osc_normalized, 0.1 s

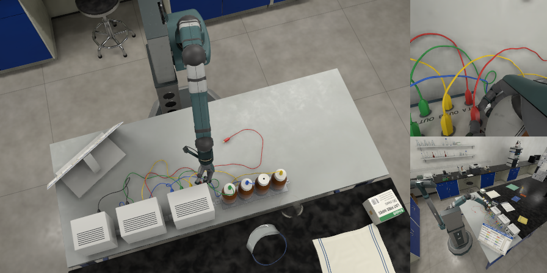R -53 -683 104, -51 -69 -51, 59 16 -79, 12, tips 17 28 107, 17 65 108, 7 44 74. Base. Camera -120 -1267 1943, 7 40 -91, 97 -23 -3

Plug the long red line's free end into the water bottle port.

[0.054, 0.077, 0.023, -0.027, -0.063, -0.090, 0.71, 0.000, 0.000, 0.000, 0.000, 0.000, 0.000, 0.000, 0.000, 0.000, 0.000, 0.000, 0.000]
